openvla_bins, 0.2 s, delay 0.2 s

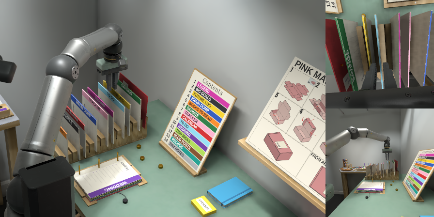R -197 -85 2034, -6 84 54, -83 26 -50, 13. Camera 1282, 6 -84 -54

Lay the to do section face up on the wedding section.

127 139 135 128 128 128 30
